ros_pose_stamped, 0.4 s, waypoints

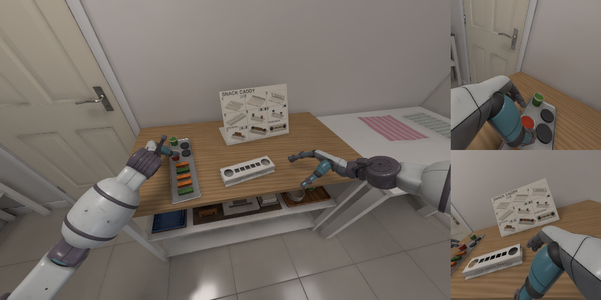R 529 -435 885, 20 74 -64, 96 -27 0, 119, tips 21 -14 152, 30 128 154, 6 130 155. L 813 90 878, 48 -53 -70, -74 -67 0, 36, tips 22 -19 153, 21 -97 155, 8 -54 93. Camera 218 -23 1390, 70 -20 -68, -27 -96 0
right_pose: {position: {x: 0.5291, y: -0.4355, z: 0.8848}, orientation: {x: -0.721, y: -0.549, z: -0.335, w: 0.257}}
right_gripper: {position: 0.1190}
right_thumb: {thumb_x: 0.0212, thumb_y: -0.0138, thumb_z: 0.1516}
right_index: {index_x: 0.0299, index_y: 0.1283, index_z: 0.1540}
right_middle: {middle_x: 0.0057, middle_y: 0.1303, middle_z: 0.1547}
left_pose: {position: {x: 0.8132, y: 0.0903, z: 0.8779}, orientation: {x: 0.842, y: -0.376, z: 0.355, w: 0.156}}
left_gripper: {position: 0.0359}
left_thumb: {thumb_x: 0.0215, thumb_y: -0.0193, thumb_z: 0.1530}
left_index: {index_x: 0.0214, index_y: -0.0969, index_z: 0.1545}
left_middle: {middle_x: 0.0082, middle_y: -0.0544, middle_z: 0.0932}

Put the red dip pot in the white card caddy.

right_pose: {position: {x: 0.5291, y: -0.4356, z: 0.8848}, orientation: {x: -0.721, y: -0.549, z: -0.335, w: 0.257}}
right_thumb: {thumb_x: 0.0212, thumb_y: -0.0139, thumb_z: 0.1515}
right_index: {index_x: 0.0298, index_y: 0.1294, index_z: 0.1540}
right_middle: {middle_x: 0.0058, middle_y: 0.1301, middle_z: 0.1543}
left_pose: {position: {x: 0.8173, y: 0.0855, z: 0.8544}, orientation: {x: 0.842, y: -0.376, z: 0.355, w: 0.156}}
left_gripper: {position: 0.0360}
left_thumb: {thumb_x: 0.0216, thumb_y: -0.0192, thumb_z: 0.1530}
left_index: {index_x: 0.0208, index_y: -0.0968, index_z: 0.1546}
left_middle: {middle_x: 0.0087, middle_y: -0.0544, middle_z: 0.0932}
